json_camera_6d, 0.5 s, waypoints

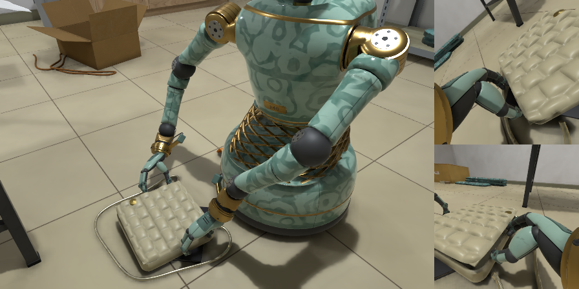R -177 137 980, 33 94 -9, -81 23 -54, 52, tips 16 8 103, 15 79 104, 3 68 105. L -48 250 831, -7 70 71, 80 -38 46, 55, tips 13 -5 105, 18 -73 106, 4 -74 105. Camera 728, 0 -82 -57
{"right": {"position": [-0.177, 0.137, 0.980], "rotation": [0.482, -0.254, -0.838, -0.811, 0.234, -0.537], "gripper": 0.052, "thumb": [0.016, 0.008, 0.103], "index": [0.015, 0.079, 0.104], "middle": [0.003, 0.068, 0.105]}, "left": {"position": [-0.048, 0.250, 0.831], "rotation": [-0.595, -0.603, 0.532, 0.801, -0.385, 0.459], "gripper": 0.055, "thumb": [0.013, -0.005, 0.105], "index": [0.018, -0.073, 0.106], "middle": [0.004, -0.074, 0.105]}}

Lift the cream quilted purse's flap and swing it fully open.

{"right": {"position": [-0.174, 0.138, 0.974], "rotation": [0.613, -0.276, -0.740, -0.754, 0.075, -0.653], "gripper": 0.043, "thumb": [0.019, 0.017, 0.101], "index": [0.018, 0.077, 0.105], "middle": [0.003, 0.068, 0.105]}, "left": {"position": [-0.050, 0.247, 0.835], "rotation": [-0.573, -0.619, 0.538, 0.817, -0.375, 0.439], "gripper": 0.054, "thumb": [0.033, -0.007, 0.103], "index": [0.020, -0.073, 0.105], "middle": [0.004, -0.073, 0.105]}}
